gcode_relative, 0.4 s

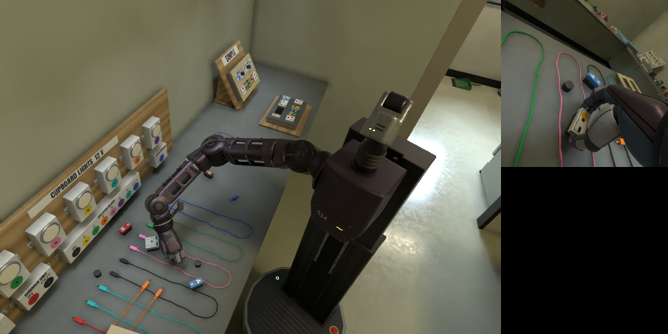R 423 -351 28, -1 -1 -100, 21 98 -1, 40, tips 13 14 104, 20 66 105, 5 66 105, -8 33 53, -17 33 48. Base. Camera 716 157 1026, -56 -45 -70, -70 71 10

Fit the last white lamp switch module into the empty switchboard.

G91 G1 X-0.2 Y-0.4 Z12.2 A0.0 B0.0 C0.0 S24.9
M100 (ring) 0.0 0.0 -1.2
M100 (little) -0.3 0.0 -2.7
